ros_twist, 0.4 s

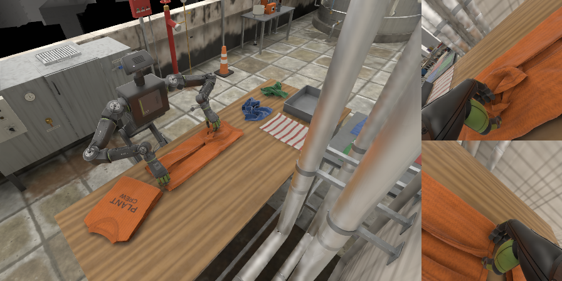R 513 -241 29, -1 0 -100, 100 1 -1, 40, tips 15 19 125, 21 75 126, 4 74 125, -12 75 121, -28 76 109. L 401 259 45, 0 -1 -100, -100 0 0, 40, tips 15 -19 124, 21 -74 125, 4 -74 125, -13 -75 122, -28 -77 109. Base. Camera 1326 -603 1113, -54 49 -68, 70 71 -4

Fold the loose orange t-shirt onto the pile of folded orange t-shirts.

right_twist: {linear: {x: -0.010, y: 0.000, z: 0.035}, angular: {x: 0.00, y: 0.00, z: 0.00}}
right_gripper: {position: 0.040}
right_thumb: {thumb_x: 0.000, thumb_y: 0.000, thumb_z: 0.000}
right_index: {index_x: 0.000, index_y: 0.000, index_z: 0.000}
right_middle: {middle_x: 0.000, middle_y: 0.000, middle_z: 0.000}
right_ring: {ring_x: 0.000, ring_y: 0.000, ring_z: 0.000}
right_little: {little_x: 0.000, little_y: 0.000, little_z: 0.000}
left_twist: {linear: {x: -0.015, y: 0.001, z: 0.037}, angular: {x: 0.00, y: 0.00, z: 0.00}}
left_gripper: {position: 0.039}
left_thumb: {thumb_x: 0.000, thumb_y: 0.000, thumb_z: 0.000}
left_index: {index_x: 0.000, index_y: 0.000, index_z: 0.000}
left_middle: {middle_x: 0.000, middle_y: 0.000, middle_z: 0.000}
left_ring: {ring_x: 0.000, ring_y: 0.000, ring_z: 0.000}
left_little: {little_x: 0.000, little_y: 0.000, little_z: 0.000}
cmd_vel: {linear: {x: 0.000, y: 0.000}, angular: {z: 0.000}}
